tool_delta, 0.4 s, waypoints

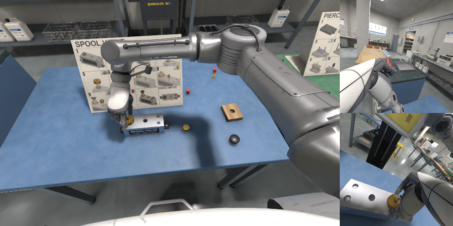R -158 494 330, -1 100 0, -19 0 -98, 25, tips 14 22 134, 16 79 135, 7 46 79, -11 43 71. L -545 249 232, -14 66 74, 98 17 3, 104, tips 9 10 133, 25 -112 135, 6 -113 135, -11 -113 131. Base. Head -6 54. Camera 579, 0 81 59, 100 0 0

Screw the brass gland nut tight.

R502502502500501479501t500499500i500500500m500500501r500500500 L499501500500500500500 B500501500 E501500
